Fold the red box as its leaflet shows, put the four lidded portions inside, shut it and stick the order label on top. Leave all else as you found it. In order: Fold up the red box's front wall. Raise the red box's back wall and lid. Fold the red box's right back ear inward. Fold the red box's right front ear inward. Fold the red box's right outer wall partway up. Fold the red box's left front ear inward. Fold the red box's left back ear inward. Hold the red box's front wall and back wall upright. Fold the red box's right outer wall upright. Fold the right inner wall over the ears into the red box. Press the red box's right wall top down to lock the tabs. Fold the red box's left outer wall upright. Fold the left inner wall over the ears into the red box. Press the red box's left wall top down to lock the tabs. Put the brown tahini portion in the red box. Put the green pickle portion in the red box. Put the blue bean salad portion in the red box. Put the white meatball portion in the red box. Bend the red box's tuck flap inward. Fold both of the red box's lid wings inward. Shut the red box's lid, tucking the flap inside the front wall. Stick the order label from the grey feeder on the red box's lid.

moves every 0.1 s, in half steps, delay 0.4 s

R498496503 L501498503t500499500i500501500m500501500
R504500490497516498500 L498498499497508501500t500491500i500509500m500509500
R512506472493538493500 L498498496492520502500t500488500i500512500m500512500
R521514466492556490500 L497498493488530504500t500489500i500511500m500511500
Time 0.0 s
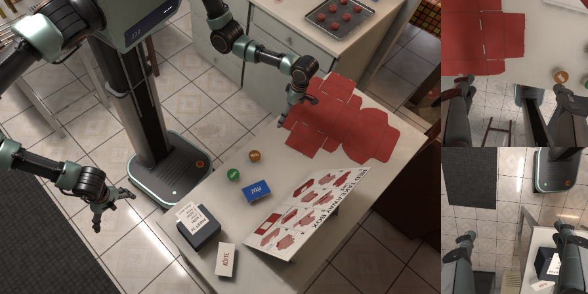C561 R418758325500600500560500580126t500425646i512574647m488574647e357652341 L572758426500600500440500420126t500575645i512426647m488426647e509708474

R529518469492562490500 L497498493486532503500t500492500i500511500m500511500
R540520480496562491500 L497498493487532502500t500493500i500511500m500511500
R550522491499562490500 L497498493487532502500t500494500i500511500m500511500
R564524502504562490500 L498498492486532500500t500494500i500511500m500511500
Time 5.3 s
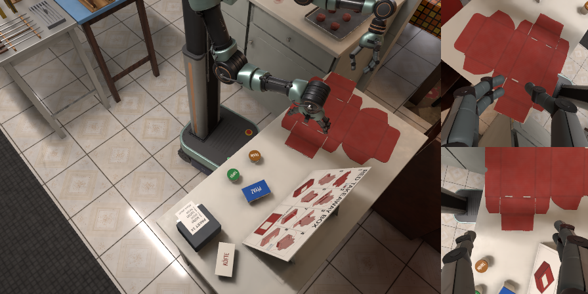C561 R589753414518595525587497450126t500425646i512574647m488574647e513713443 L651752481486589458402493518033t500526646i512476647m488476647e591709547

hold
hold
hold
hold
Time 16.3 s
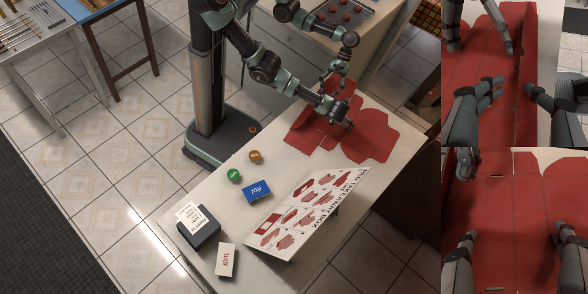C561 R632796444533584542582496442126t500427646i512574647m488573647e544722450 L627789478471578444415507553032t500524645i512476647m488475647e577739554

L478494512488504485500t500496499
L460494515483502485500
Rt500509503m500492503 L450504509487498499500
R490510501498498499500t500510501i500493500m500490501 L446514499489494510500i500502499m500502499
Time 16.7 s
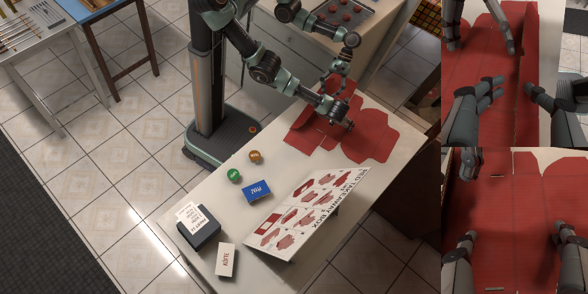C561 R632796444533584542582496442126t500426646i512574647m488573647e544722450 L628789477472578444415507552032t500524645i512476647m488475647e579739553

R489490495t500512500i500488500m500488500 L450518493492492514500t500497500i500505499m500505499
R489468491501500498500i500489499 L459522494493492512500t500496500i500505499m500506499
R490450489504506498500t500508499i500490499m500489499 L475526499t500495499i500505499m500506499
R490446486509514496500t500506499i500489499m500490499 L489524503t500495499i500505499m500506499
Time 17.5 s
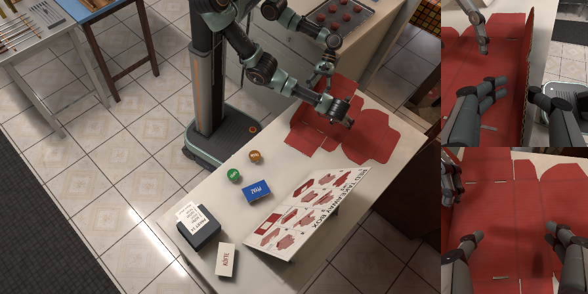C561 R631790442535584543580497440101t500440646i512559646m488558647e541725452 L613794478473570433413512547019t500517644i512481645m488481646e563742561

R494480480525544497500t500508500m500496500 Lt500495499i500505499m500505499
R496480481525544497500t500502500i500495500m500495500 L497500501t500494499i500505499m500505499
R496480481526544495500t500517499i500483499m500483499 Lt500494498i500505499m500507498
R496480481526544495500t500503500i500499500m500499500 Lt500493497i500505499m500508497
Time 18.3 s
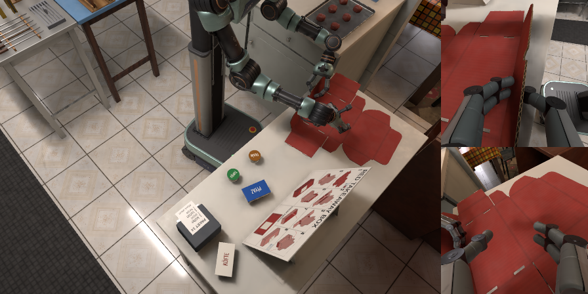C561 R630779433563567539534521409060t500459645i512536646m488536646e526734452 L613795478474570433413512547001t500508642i512492643m488487645e563741561

R496480481526544495500i500501500m500501500 L497502501t500489495i500507498m500514495
R496480483526544495500 Lt500488494i500507497
R496478483526544495500 Lt500487494i500508497m500515494
R497478482525546497500 Lt500486493
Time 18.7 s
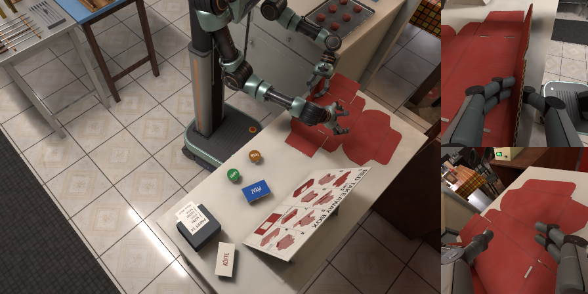C561 R629774429575559529505538408069t500456645i512542647m488542647e519737454 L613795478474570433413512547000t500507642i512493643m488488645e563741561

R497480482527546498500 Li500509496m500517493
R498482487521536497500 Lt500485492i500510496
R498490492511520497500
Lt500483491i500511495m500518492
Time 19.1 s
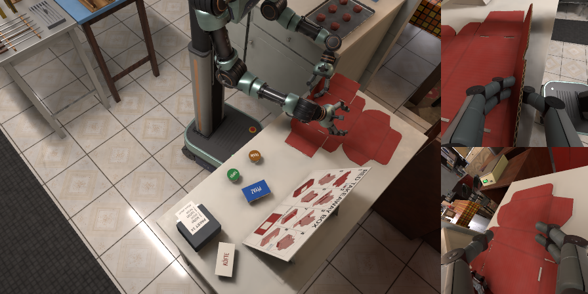C561 R629770424584553514479556420070t500456645i512543647m488543647e514739459 L613795478474569433413513547000t500507642i512494644m488488645e563741561

hold
R499500502500500500500 Lt500482490i500513494m500520491
hold
L480498490t500481488i500514493m500521490
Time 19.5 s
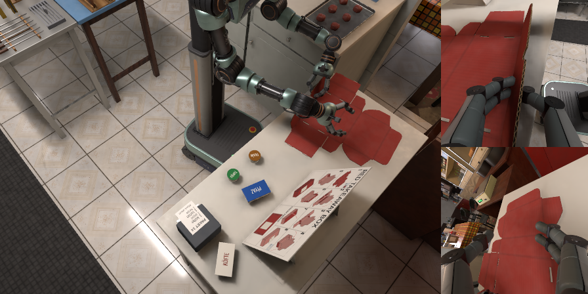C561 R629767422586551503464565433070t500456645i512543647m488543647e512739463 L613795478474569433413513547000t500506642i512494644m488488645e563741561

R497498501 L463494477
L464494478t500479487i500515492m500521490
hold
Lt500477486i500517491m500521490
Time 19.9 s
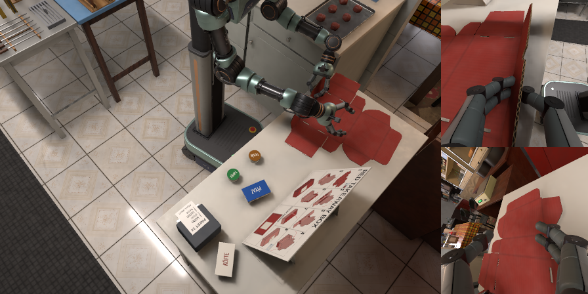C561 R629768422586551503464565433070t500456645i512543647m488543647e512739464 L613795478474569433413513547000t500506642i512494644m488489645e563741561

L500498500500502500500
Lt500476485i500518491m500522489
hold
R499498497 Lt500475483i500519489m500523488
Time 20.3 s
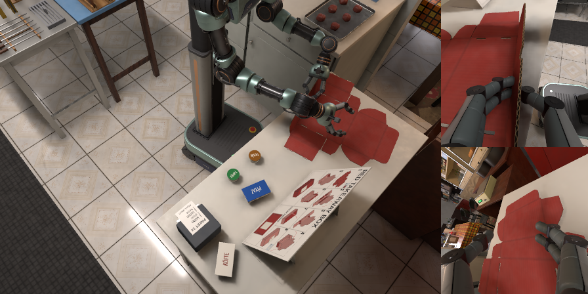C561 R629768421586551503464565433070t500456645i512543647m488543647e512739464 L608795475474570433413512547000t500506642i512494644m488490645e558741558

R506506468500498500500 L499502502500498500500
R515514427500496500500 L502504501499496502500
R520518399500494500500 L503496502495496504500
R522520393500494500500 L503482502489498507500
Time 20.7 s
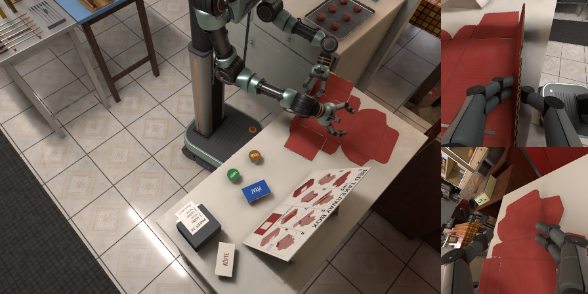C561 R629768422586551503464565433070t500456645i512543647m488543647e512739464 L608795475473570433413512548000t500506642i512494644m488491645e559741558

R519526401500494500500 L502472504484500511500
R516532418500496500500 L500470507481500512500
R511542448 L500470507481500512500
R506550483 L500470507481500512500t500475483i500521489
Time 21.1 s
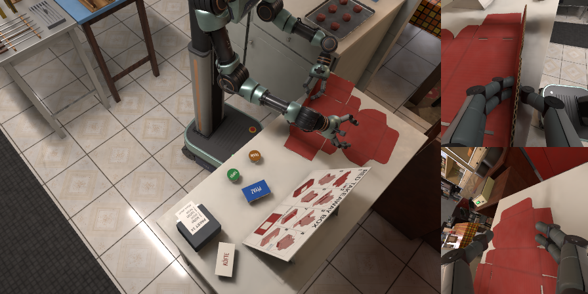C561 R633771406586551506466565432070t500456645i512543647m488543647e515737450 L609794475474568431412512546000t500506642i512494644m488491645e559741559

R503558507 L501470506481500512500
R507556516 L501470506482500510500
R514538527 L500480504489500507500
R523514538
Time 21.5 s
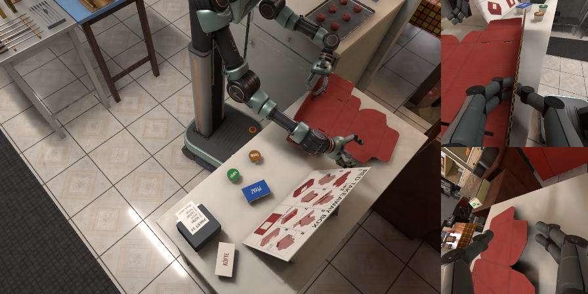C561 R636779391586550508468565431070t500456645i512543647m488543647e524730434 L609788475469556423411511544000t500506642i512493644m488491645e561741563

R526502545
R527498547 L499498502
R525498546 L499498502497500501500
R525496546t500503500i500498500m500498500 Li500522487
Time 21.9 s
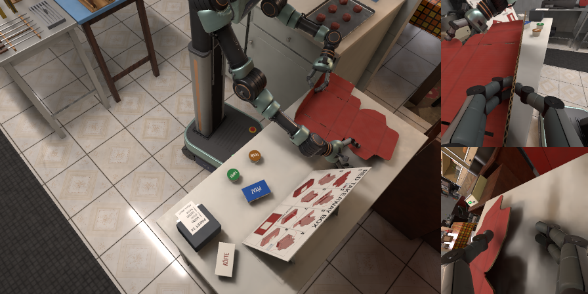C561 R639789395586551508468565431070t500456645i512543647m488543647e529727434 L609783476466547418410510543000t500506642i512493645m488491645e564741567

R516498531 L497508501504500498500
R504502512t500514499i500489499m500489499 L498518496511500493500
R496504502500500500500t500503500i500496500m500496500 L495524492515500491500
R495502497t500512498i500490499m500490499 L495524490516500489500
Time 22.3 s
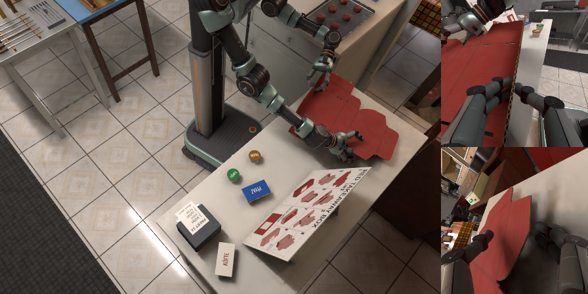C561 R645789405586551508468565431070t500456645i512543647m488543647e533727439 L609783476466546418410510543000t500506642i512493645m488491645e564741567

R496502500t500501500i500499500m500499500 L495526492517502487500
R499500502t500504501i500495500m500495500 L496526495519502488500
Rt500503501i500496500m500496500 L497526498518500490500
R499500502i500500501 L495526497516498489500t500478487i500519490m500519491
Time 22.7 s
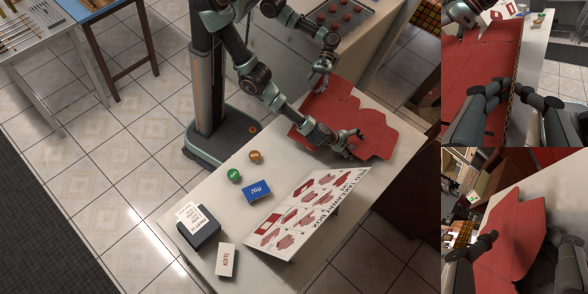C561 R646790407586551509469565431055t500464645i512536646m488536646e534726440 L609788476468554422411510544000t500506642i512493644m488492645e563741565

R499500502t500504500i500501500m500495500 L497518498512498491500t500490495i500508496m500508496
R499500502t500501500i500499500m500498500 L499504497t500501500i500499500m500500499
Rt500513496i500488497m500490498 L501500498503498499500t500502500i500498500m500499500
R499500502t500525491i500478495m500482495 L502498497t500503500i500497500m500498500
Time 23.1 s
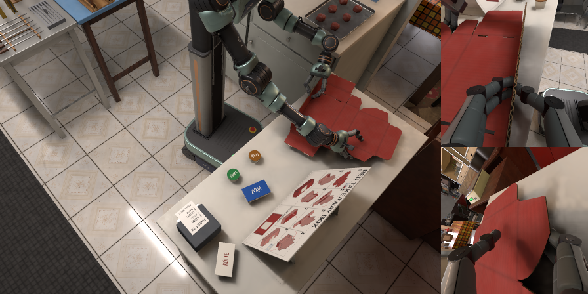C561 R646790407586551508468565431045t500470645i512532646m488531646e535726440 L609794475473566430412512545000t500506642i512493644m488491645e560741560

R502500501t500528488i500477493m500479493 L502496497500496500500t500503500i500496500m500497500
Rt500490503i500503502m500505502 L501496498500496500500t500512501i500488501m500489500
R499498502t500479508i500510504 L500496500500496500500t500516502i500487502m500487501
R496498502t500474508i500512504 L500496500i500489502m500488501
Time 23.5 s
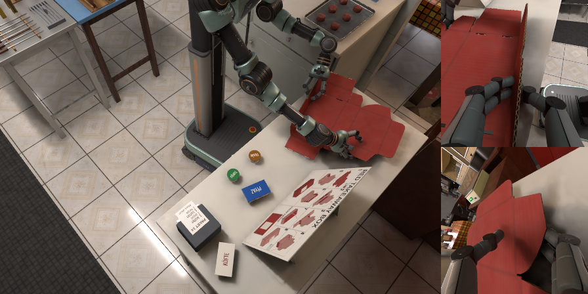C561 R646791407586551508468565431030t500478644i512527645m488524645e535726440 L609795474476569432411512545001t500509643i512492644m488489646e558741558

Rt500490502i500508502 L500502500500498500500t500506501m500495501
R499498502t500499500 L500510500
R499498502t500503499 L499516502
Ri500499500m500501500 L499520502i500499500
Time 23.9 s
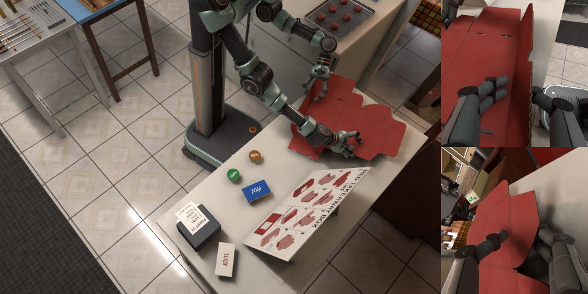C561 R647791407586551508468565431030t500476645i512525647m488522646e536725439 L610795474477570432410512542025t500522644i512481646m488479646e558741558

L496520502
Rt500501500i500497499
Ri500496499 L495518504m500498502
Ri500495498 Lm500498503
